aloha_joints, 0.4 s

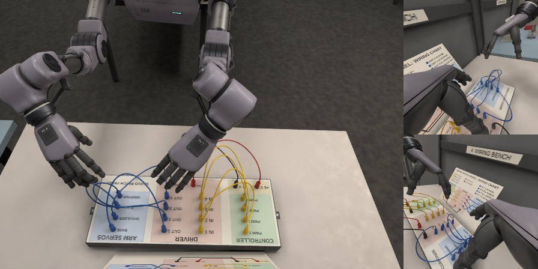R joints 73 -8 50 30 -87 -8, 735 -58 254, -11 37 -92, 86 50 10, 96, tips 15 -12 123, 26 105 124, 5 106 125, -16 106 122, -40 102 103. L joints 74 -1 50 34 -96 -10, 718 141 255, -19 -32 -93, -86 50 0, 96, tips 15 12 123, 26 -106 124, 5 -106 126, -16 -107 122, -40 -102 103. Torso joints 354. Base. Camera 1078 219 839, -61 -2 -79, -9 100 4
[1.292, -0.012, 0.876, 0.590, -1.679, -0.169, 1.00, 0.015, 0.012, 0.123, 0.026, -0.106, 0.124, 0.005, -0.106, 0.126, -0.016, -0.107, 0.122, -0.040, -0.102, 0.103, 1.273, -0.139, 0.868, 0.530, -1.521, -0.146, 1.00, 0.015, -0.012, 0.123, 0.026, 0.105, 0.124, 0.005, 0.106, 0.125, -0.016, 0.106, 0.122, -0.040, 0.102, 0.103, 0.354, 0.000, 0.000, 0.000]

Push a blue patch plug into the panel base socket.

[1.305, -0.012, 0.854, 0.590, -1.669, -0.176, 1.00, 0.015, 0.012, 0.123, 0.026, -0.105, 0.124, 0.005, -0.106, 0.125, -0.016, -0.107, 0.122, -0.040, -0.102, 0.104, 1.285, -0.139, 0.847, 0.532, -1.510, -0.151, 1.00, 0.015, -0.012, 0.123, 0.026, 0.105, 0.125, 0.005, 0.106, 0.125, -0.016, 0.106, 0.122, -0.040, 0.101, 0.104, 0.354, -0.054, -0.004, 0.000]
